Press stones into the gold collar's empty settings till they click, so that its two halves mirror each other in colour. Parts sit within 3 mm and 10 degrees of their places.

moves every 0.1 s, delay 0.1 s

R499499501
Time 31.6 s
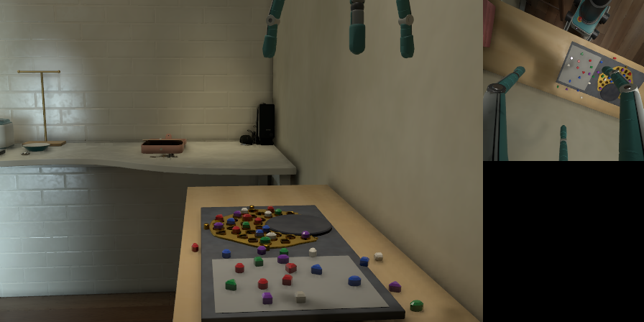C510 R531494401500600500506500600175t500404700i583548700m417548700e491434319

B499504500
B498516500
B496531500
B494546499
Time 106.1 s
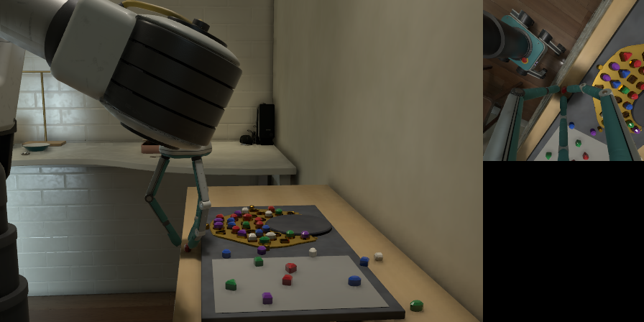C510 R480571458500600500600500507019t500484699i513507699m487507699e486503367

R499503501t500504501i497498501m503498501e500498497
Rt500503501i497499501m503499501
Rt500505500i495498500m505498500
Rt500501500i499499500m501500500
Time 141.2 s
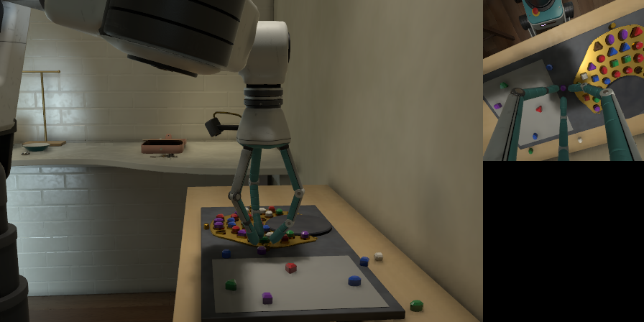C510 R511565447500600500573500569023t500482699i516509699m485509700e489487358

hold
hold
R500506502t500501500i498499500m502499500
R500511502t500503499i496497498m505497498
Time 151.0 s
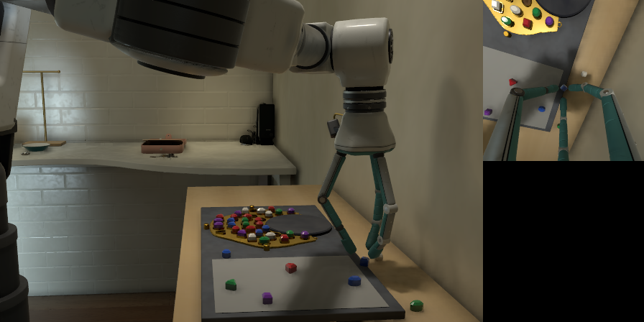C510 R548565434505600500599495486025t500482700i516509700m483509700e490487361

hold
hold
hold
R499498502
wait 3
R500505501500501500500t500502500i498499500m502499500
R500511502t500504498i495497498m505497498
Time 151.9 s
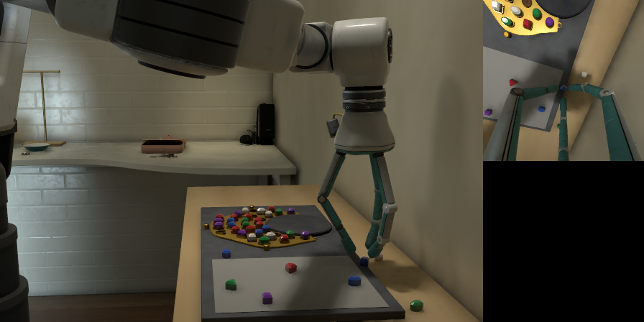C510 R549565435505600500599495486024t500482700i516509700m484509700e490487361

R500513501t500501500i498499500m502499500
R499510501t500502500i498499500m502499500
R499505501499500499500t500503501i497498501m503499501
R499502501t500504500i496498500m504498500
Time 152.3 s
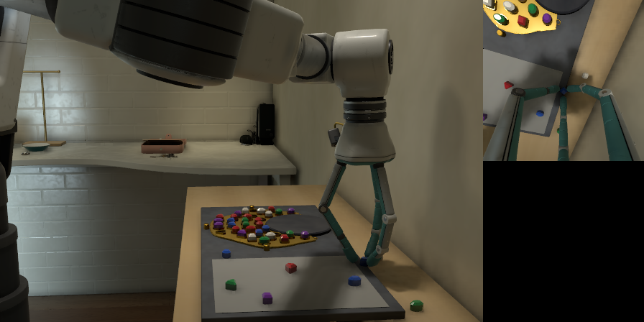C510 R549569435505600500599495485016t500486699i512507699m488507699e490489362

Rt500505500i496498500m504498500
R499500501500500500500t500505500i499500500m500499500
Rt500503499i495497498m505497498
hold
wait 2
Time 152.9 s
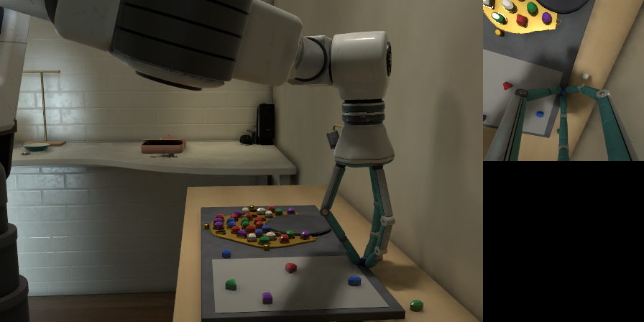C510 R549569435505600500599495485011t500488699i510506699m489506699e490490362

R499496501
R499492501
R499486501
R498482502
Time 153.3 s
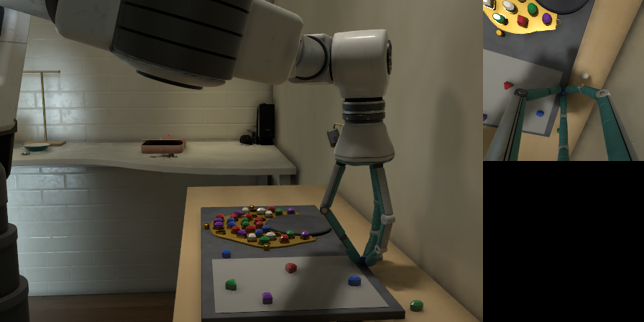C510 R549568435505600500599495485011t500488699i510505699m489506699e490489362

R494482509500498500500
R488484519500496500500
R479486534499493501500
R471488546499491501500e509496523
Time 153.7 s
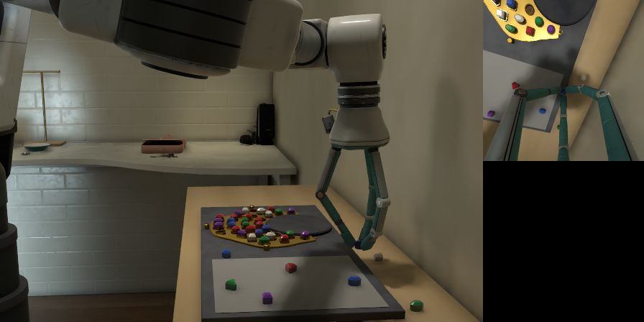C510 R547563438505600500599495488011t500488699i510505699m489506699e490487362

R466490553499489501500e510496529
R464493555499488501500
R464495556500488502500
R463497556500488502500
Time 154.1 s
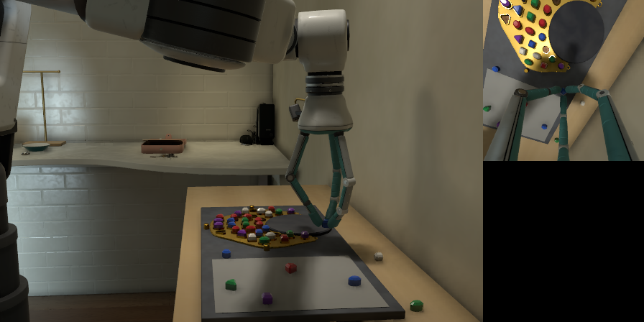C510 R534560458504600500600496502011t500488699i510505699m489506699e494486374

R463499557500488502500i495499499
R463501556500488501500
R464503556500488501500e504502544
R465504555500489501500
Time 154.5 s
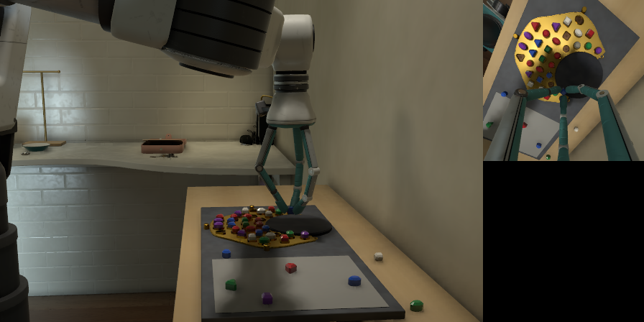C510 R522560477502600500599498516011t500488699i510506700m489506699e496488388

R466506553500489502500
R468508549500490502500
R475509539500492501500
R482509527500494500500
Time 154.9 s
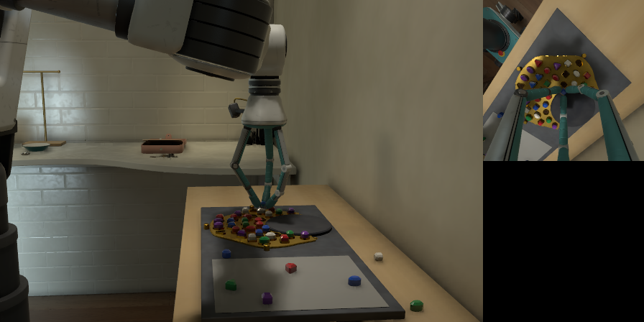C510 R512562492500600499596500527011t500488699i510506700m489506699e496489400

R490507515
hold
hold
hold
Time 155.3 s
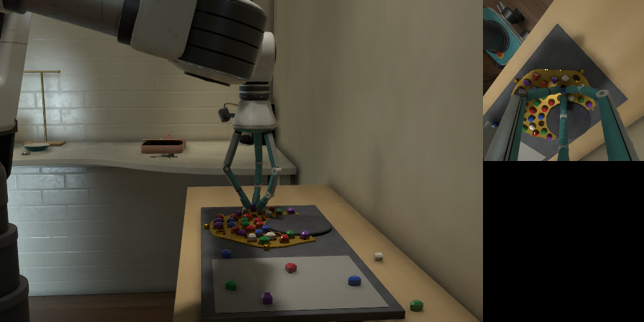C510 R509565497500600499595500531011t500488699i510506700m489506699e495490406

hold
R499503500t500504498i494496497m507497497
R498507500t500505498i493496497m508497497
R498509500
R498508500t500503499i494497498m506497498
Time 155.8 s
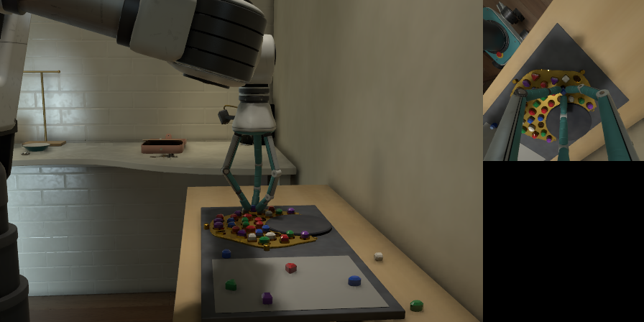C510 R508566497500600499595500531011t500489699i510505699m490507699e495491406

R499506500t500501500i498499500m502499500
Rt500499500i501500500m499500500
R499502501t500498500i501501500m499500500
Rt500498500i502501500m498501500
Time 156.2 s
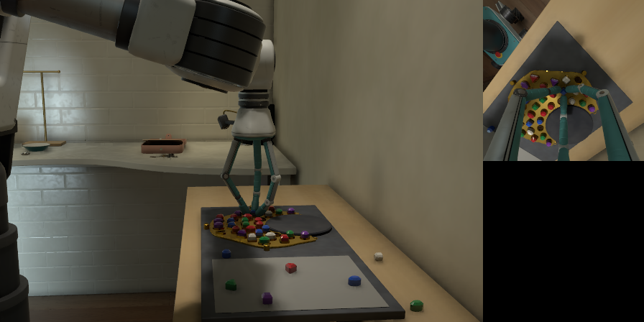C510 R508568497500600500595500531013t500487699i511506700m489507699e494492406

R499499501t500498500i502502500m498501500
R499496500t500499500i501501500
R499491500i501501500
R500488501i501501500
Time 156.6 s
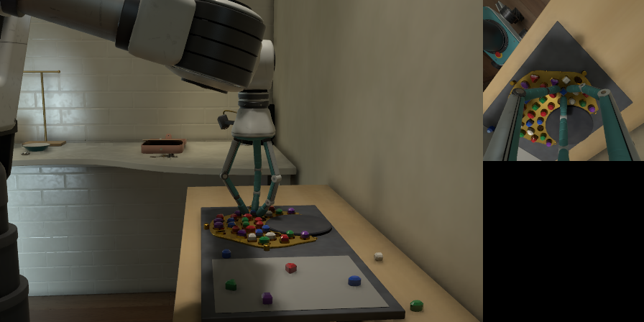C510 R508568497500600500595500531017t500485699i512507700m487508699e494492406

R501487502t500499500
R502490502t500502501i497499500m502498500
R502494502t500504501i495497500m504497500
R502498501t500505500m504498500
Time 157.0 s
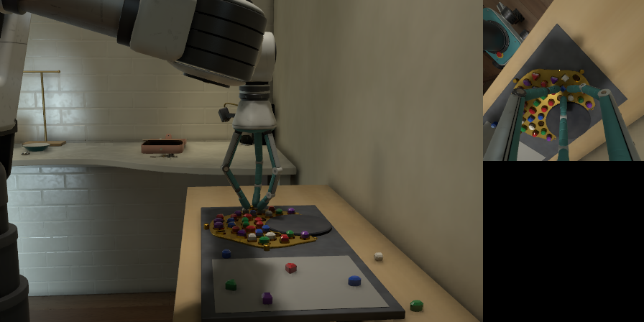C510 R509564497500600500595500531013t500487700i510506700m488506700e495490406

R501500501t500506500i496497500m505498500
R500502501t500506500i496497500m504498500
R500503501t500505500i495498500m504497500
R499504501t500505500i495498500m504497500
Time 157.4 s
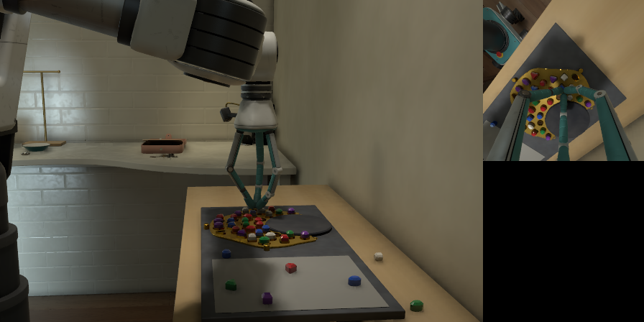C510 R510565497500600500595500531001t500494700i506503700m494504700e495491407

R499506500t500502499i498499499m501499499
R498510500t500507498i493495497m507496497
R498513499t500508497i490494496m509494496
R499516499
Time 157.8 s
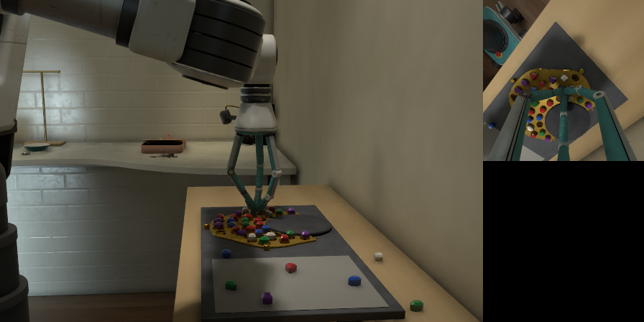C510 R509566497500600500595500531000t500497698i505505700m495504699e494491407

Rm509494497
R500514500i491492496
hold
hold
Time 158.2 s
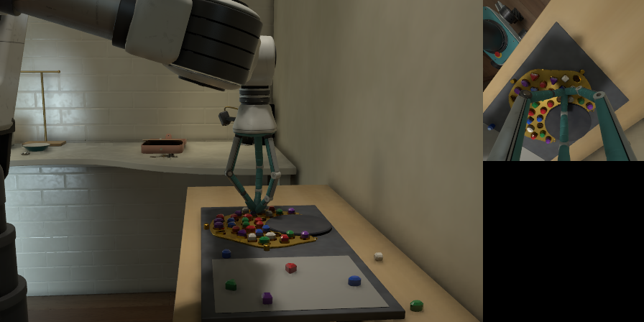C510 R509566497500600500595500531000t500498697i505505700m495505700e494492407

R500501500e501497498
R500490498i491492496e503491496
R501484491t500500501i495495497m504496497
R502481481t500492500i504501499m496501499
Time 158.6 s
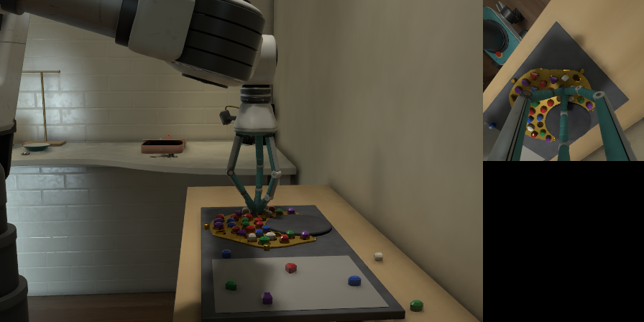C510 R510565496500600499595500531000t500496699i505504700m495504700e495490406

R504483464t500487500i510504499m491504500
R507488450i510505500m491505500
R508491442
R508493440500501500500m498501500e498495442
